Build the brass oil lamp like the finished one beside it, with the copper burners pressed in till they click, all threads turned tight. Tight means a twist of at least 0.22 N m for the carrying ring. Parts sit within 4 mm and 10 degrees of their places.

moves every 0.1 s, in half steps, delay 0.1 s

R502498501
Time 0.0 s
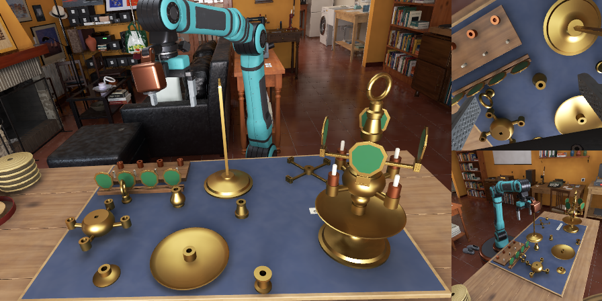C528 R463564448500600500596500472110

R497500505498502501500
R490504509496506501500
R475514520492514502500
R457524532489524505500
R435538546483538507500
R415550560479548512500
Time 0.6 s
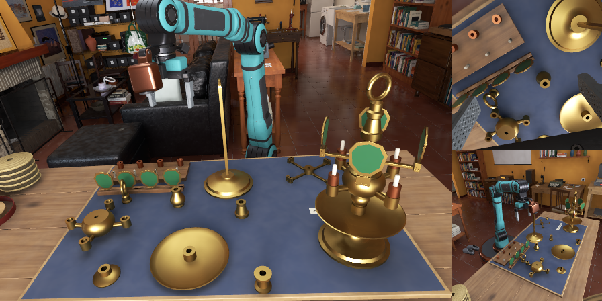C528 R460566450499600497594500467110

R397560571476558514500
R385568579474564519500
R380568584473566522500
R378568584475566524500
R389562579479562525500
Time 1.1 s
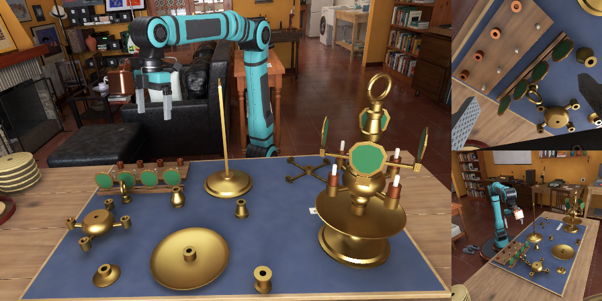C528 R441577462488598485577500436110

R402554571484554524500
R425542556488542519500
R445530541492530514500
R467516526496518509500
R483508515498510506500
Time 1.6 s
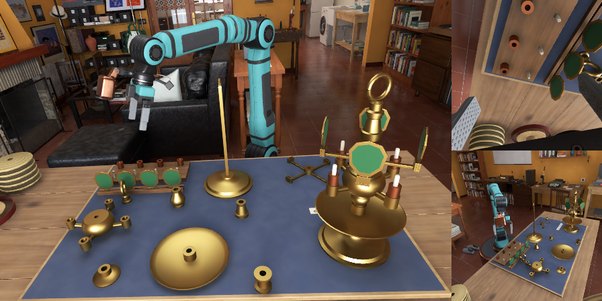C528 R424587474470593482551500414110

hold
hold
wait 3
R503496502
R505494503
hold
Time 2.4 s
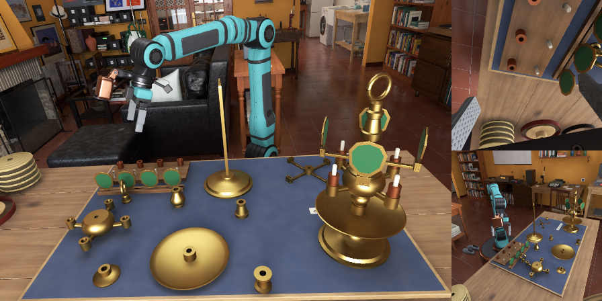C528 R421589476467593482547500412110

hold
hold
hold
B499504500
B496514500
B492529500
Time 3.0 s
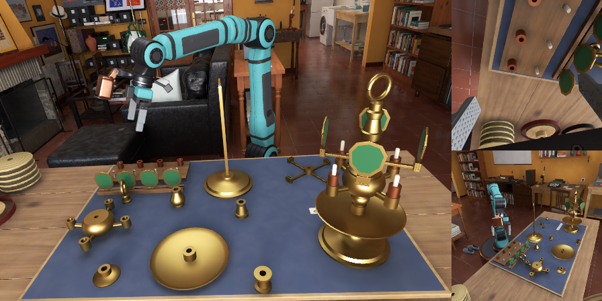C528 R422588476467593482547500412110

B489543500
B486554500
R502498501 B484561500
B483564500
B484562500
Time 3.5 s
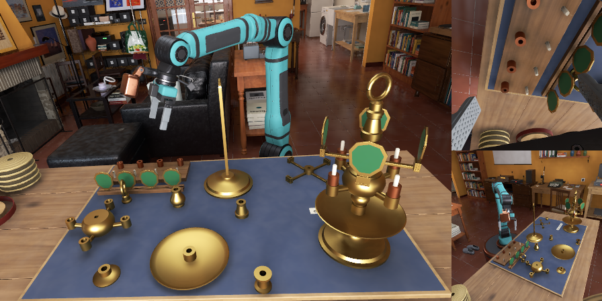C528 R444588475467593482547500412110

B485557500
B487548500
B490537500
B494522500
hold
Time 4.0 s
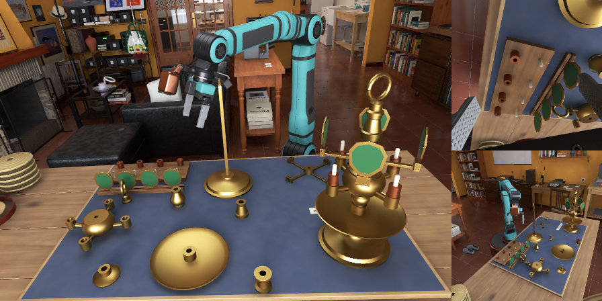C528 R472588475466592482547500412110

hold
hold
hold
hold
E504501
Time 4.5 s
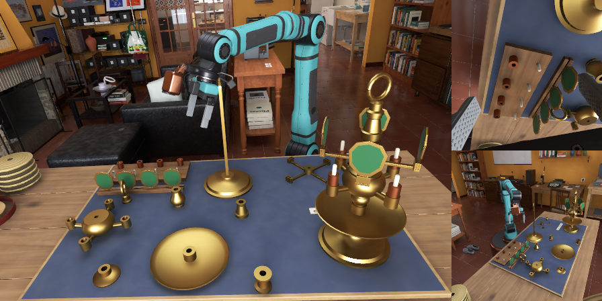C528 R473588475467593482547500412110

R502498501 E522504
E551509
E585514
E618520
E643524
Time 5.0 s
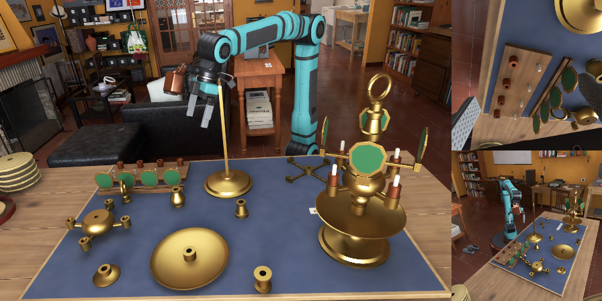C528 R473588475467593482547500412110

E658527
E661528
E652526
E632523
E603517
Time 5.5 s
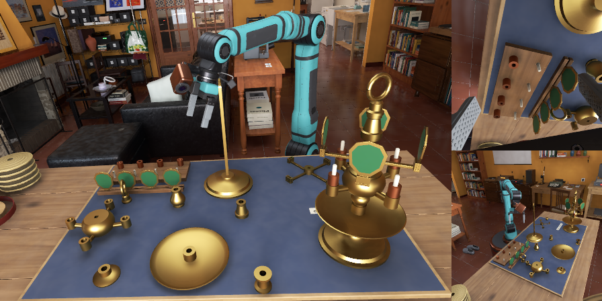C528 R473588475466593482547500412110

E566511
hold
hold
hold
hold
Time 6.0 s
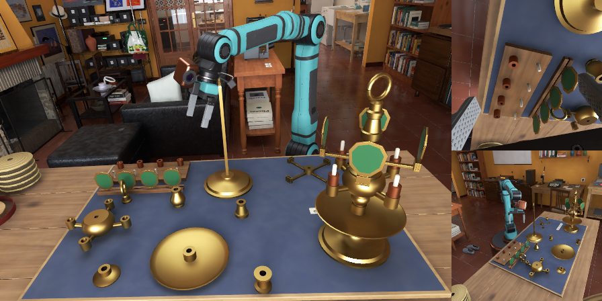C528 R473588475466593482547500412110

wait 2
R500488494500504500500
R498476486498508502500
R495454470498518504500
R493430454496526506500
R488402432496538508500
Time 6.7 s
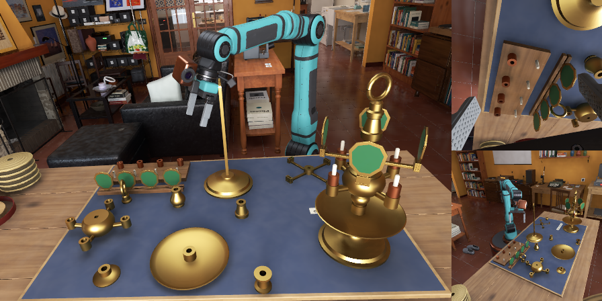C528 R473586473466592483544500410110

R484382414496548510500
R480374395497556514500
R480380383498564516461
R480408371497568521500
R482448364499570523500
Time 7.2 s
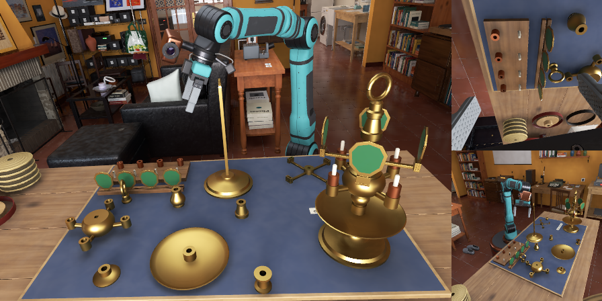C528 R470566457456590493516500401109

R485502362502568525500
R492550366503564525500
R499594378505556524500
R506624395507548524500
R514646416507536522500
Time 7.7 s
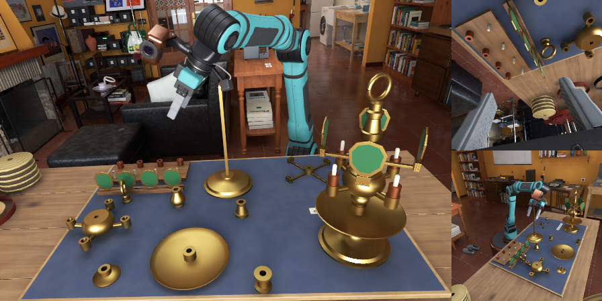C528 R467566432446583515474500403071

R518658437507528520500
R521664453507520515500
R520666465506514513500
R516652476505510512500
R509634484505508509500
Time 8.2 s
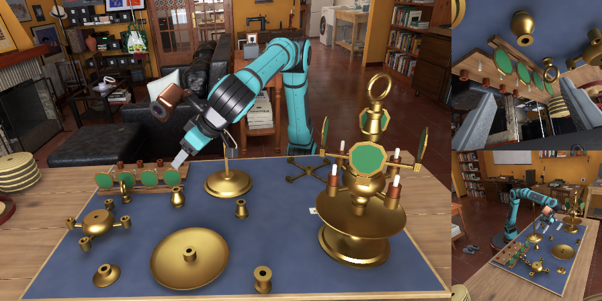C528 R469595419440575529456500410071

R502598493
R496566498503504503500
R494538503
hold
hold
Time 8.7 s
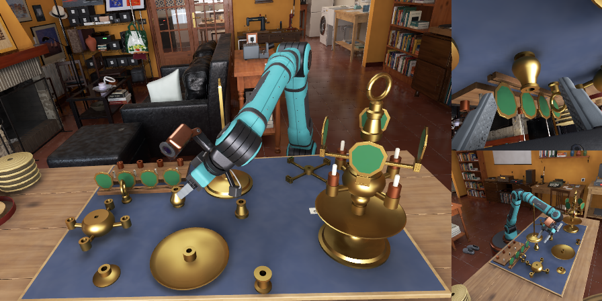C528 R469614417438571534452500412071

hold
hold
R497502506
R491510508
R478524515
R467536520
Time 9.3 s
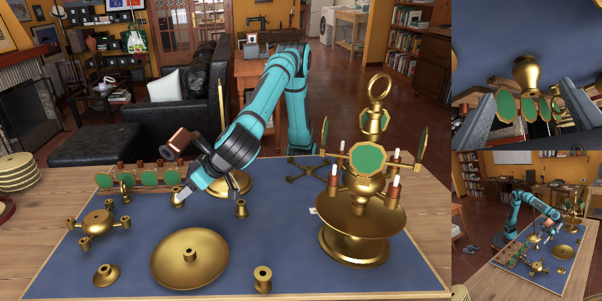C528 R469616418438571534452500412071

R460544524
R457548527
R461544526
R467536520
R474526516
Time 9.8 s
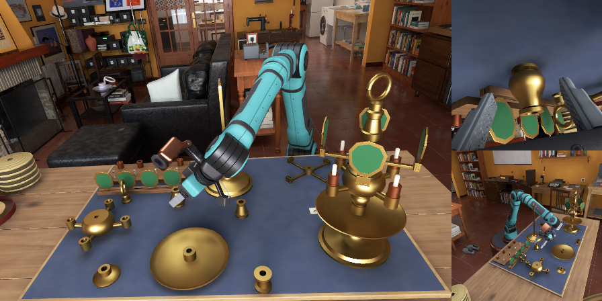C528 R462624422439571534452500412071

R481520512
R488512508
hold
hold
R501496501499498501460
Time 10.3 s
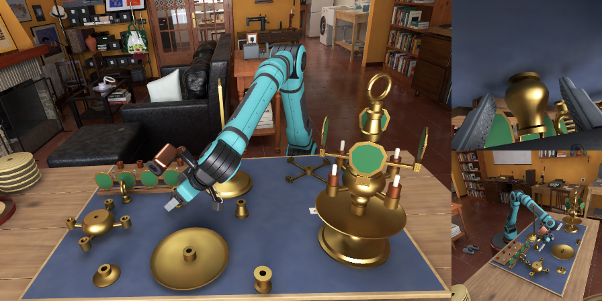C528 R458628424439571534452500412071

R501496501499498501460
R503496503500498500460
R503496503500500500460
R501496501500500500490
R501496501500500500490
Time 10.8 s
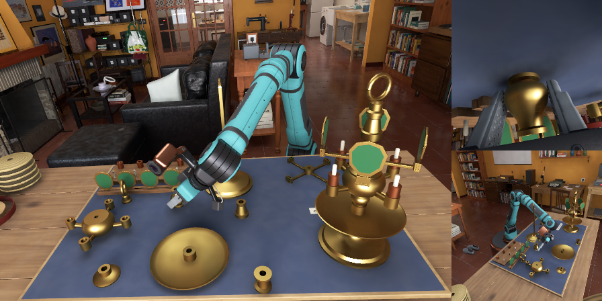C528 R458628424438571533453500412045

R503496500500500500490
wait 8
R503484500
R503470500
R507444496
R514418492500500503500
R528386480501498504500
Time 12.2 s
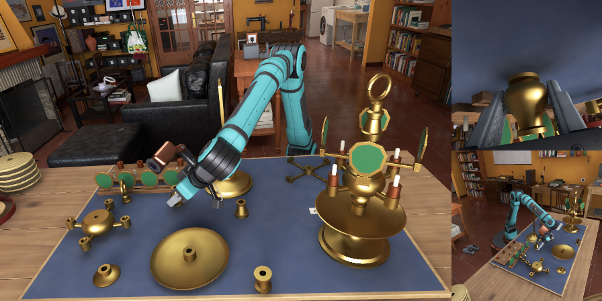C528 R458626424438571533453500412045

R541362470501496504500
R549342471
R555332480503496503500
R557328495
R559326509
